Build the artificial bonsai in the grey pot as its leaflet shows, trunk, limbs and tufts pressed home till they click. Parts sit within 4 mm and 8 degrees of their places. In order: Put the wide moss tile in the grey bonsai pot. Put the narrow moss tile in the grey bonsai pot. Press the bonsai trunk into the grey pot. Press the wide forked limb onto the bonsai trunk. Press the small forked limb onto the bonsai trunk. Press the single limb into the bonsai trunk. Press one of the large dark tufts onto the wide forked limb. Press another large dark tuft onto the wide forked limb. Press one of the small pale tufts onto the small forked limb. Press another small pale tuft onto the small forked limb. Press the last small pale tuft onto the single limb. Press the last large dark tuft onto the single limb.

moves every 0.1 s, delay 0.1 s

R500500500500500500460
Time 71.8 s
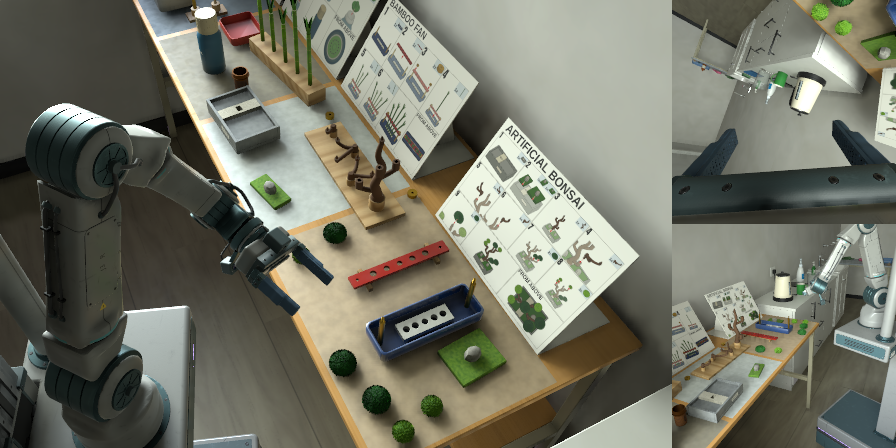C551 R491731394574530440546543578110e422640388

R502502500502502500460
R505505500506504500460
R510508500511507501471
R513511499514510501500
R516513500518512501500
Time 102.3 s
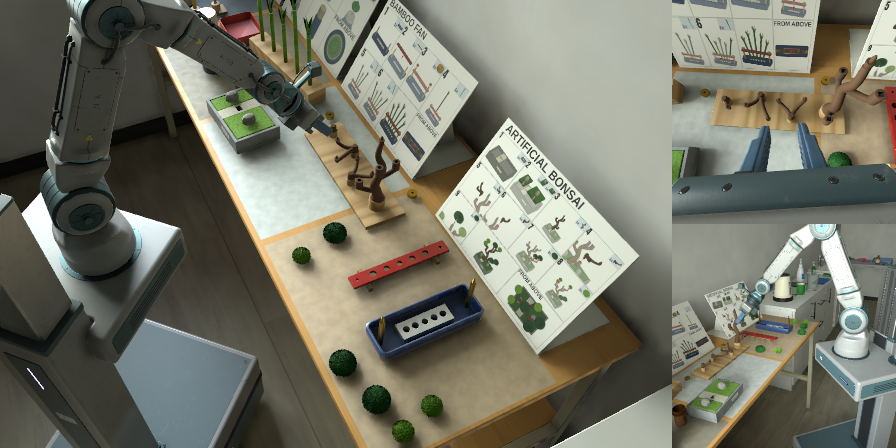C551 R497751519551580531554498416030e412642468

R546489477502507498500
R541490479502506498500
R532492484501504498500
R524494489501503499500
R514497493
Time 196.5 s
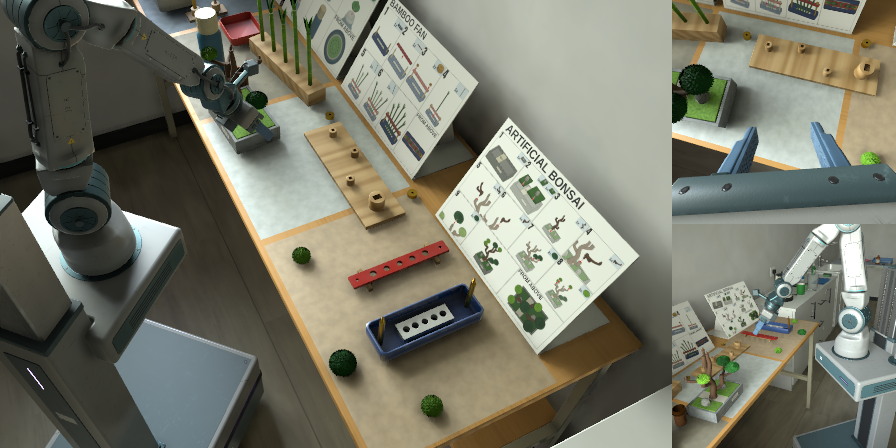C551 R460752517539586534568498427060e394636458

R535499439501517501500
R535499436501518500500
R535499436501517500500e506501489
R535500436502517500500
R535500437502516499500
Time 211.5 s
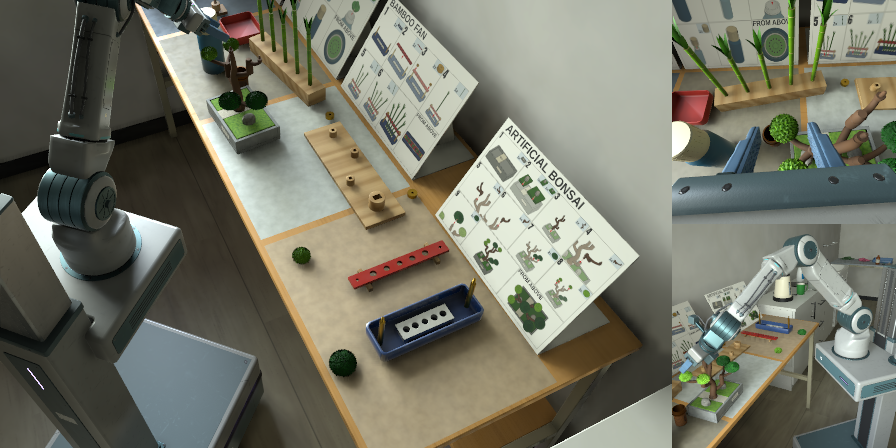C551 R428747609560572534548500412058e395660513

R508484455501499514500
R516501451502499517500
R520510449503501518500
R521512448503503518500
R520514449504506517500e513488462
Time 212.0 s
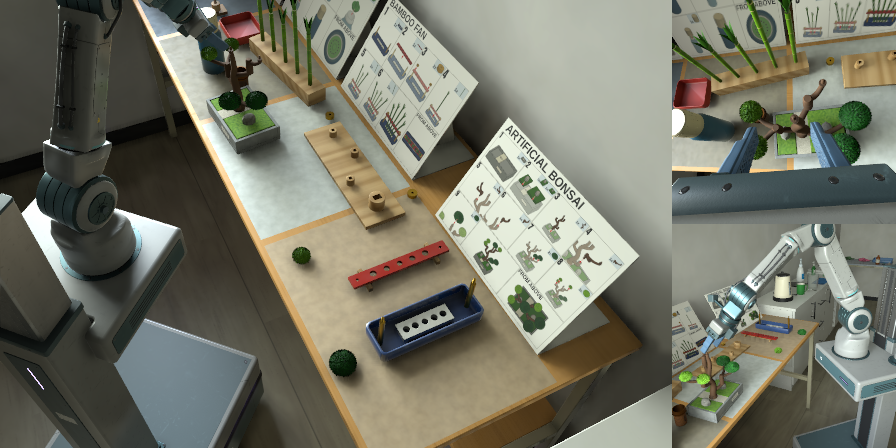C551 R431740587541583538548516413060e399645490

R521516450505509515500
R522517450506511513500
R521517451506512510500
R522517450506513508500
R522519451506515506500
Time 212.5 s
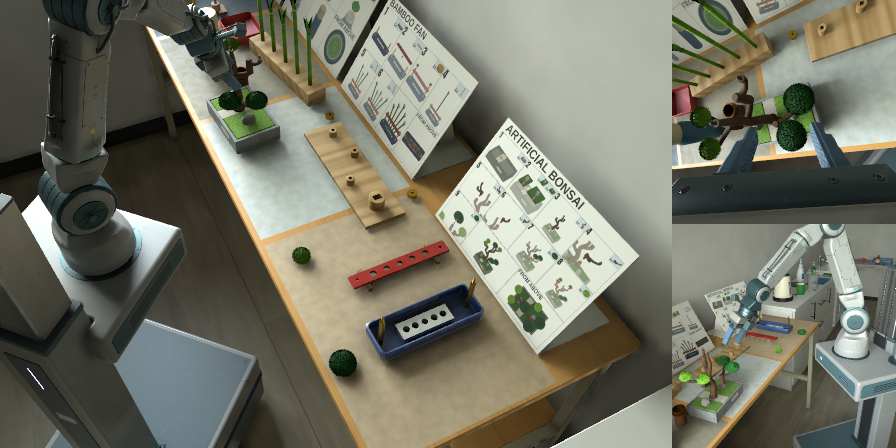C551 R441748560527587541527534410060e402640473

R524520451505516504500
R522519455503516502500
R518516462501514500500
R514513469500511499500
R512512472500510499500
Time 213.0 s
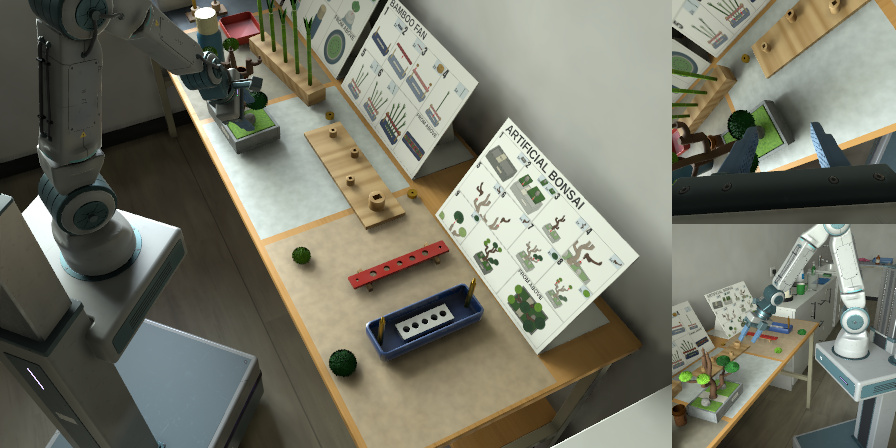C551 R452757536533585540501543409060e398638469

R515514468499512499500
R518517463497514498500
R521520458495515497500
R522522454492516496500
R522524452490517496500
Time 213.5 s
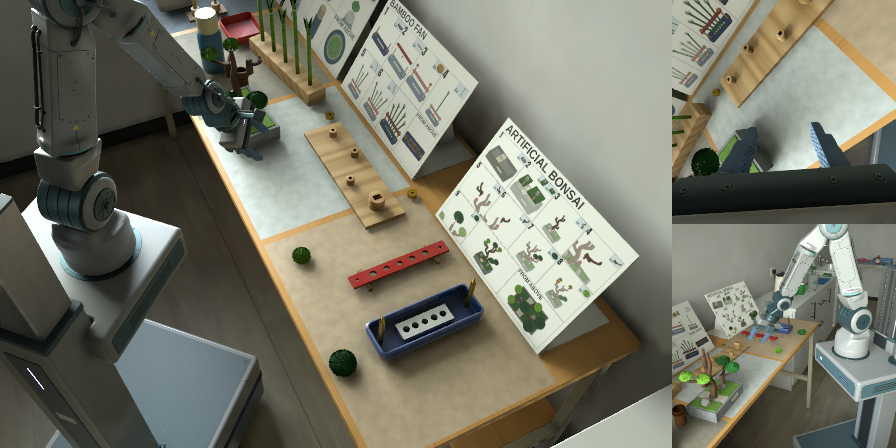C551 R459766519543586529482540410060e393640480

R521525453489517497500
R520525454488516497500
R519525456487515498500
R517525459486514499500
R516525460485514500500
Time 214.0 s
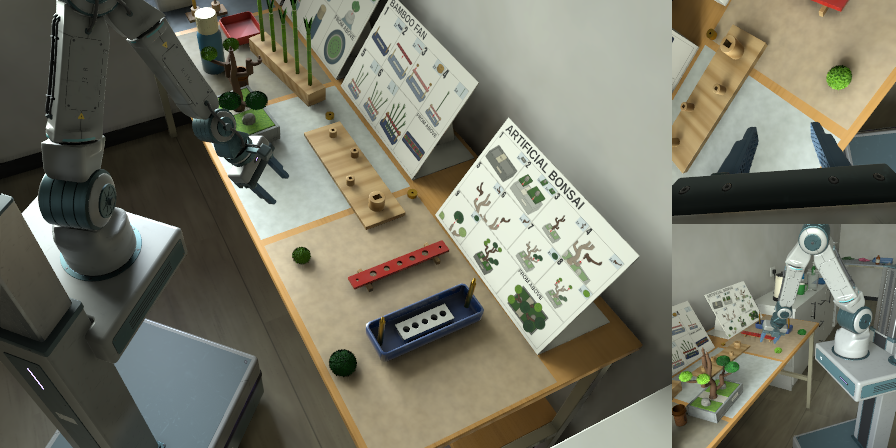C551 R469778495551586499458524412060e395651502

R514524462486513501500
R512521467487511501500
R509517472489509501500
R507513479492506501500
R505509487495504500500
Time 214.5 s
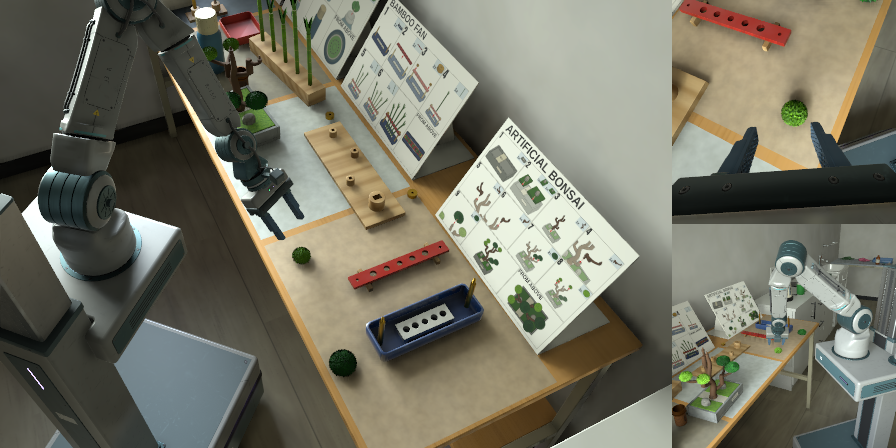C551 R476790476546583469440503420060e403669520

R502504493
R500501498499501500500
hold
hold
R503509498500500499500
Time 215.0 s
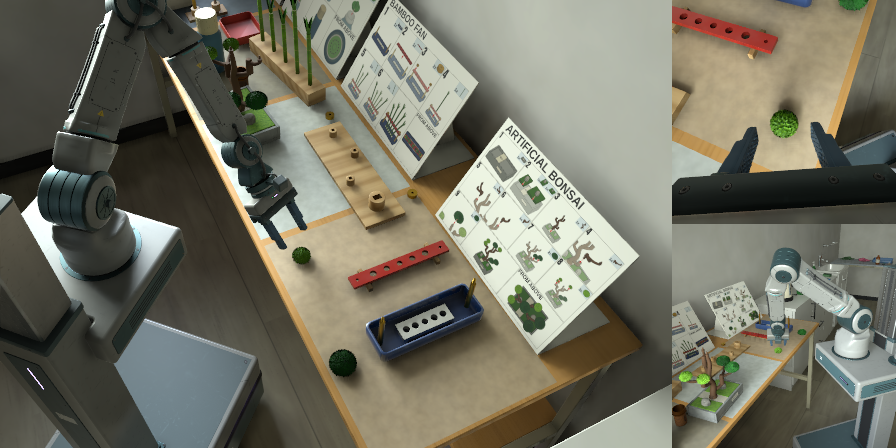C551 R477792472544582463437499422060e406673522

R506517496
R508523494500500499500
R508523494
R506520495
R505514497
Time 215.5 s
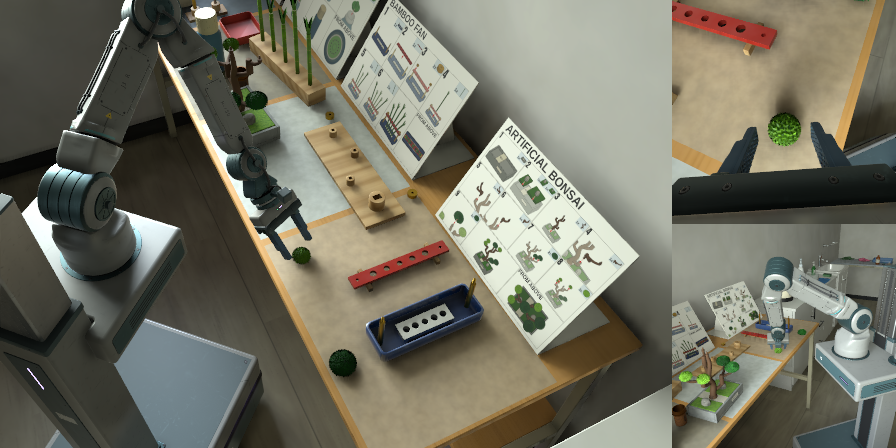C551 R480800470545581463437500423060e412682526

R502507498
hold
hold
R500500500500500500460
R500500500500500500460
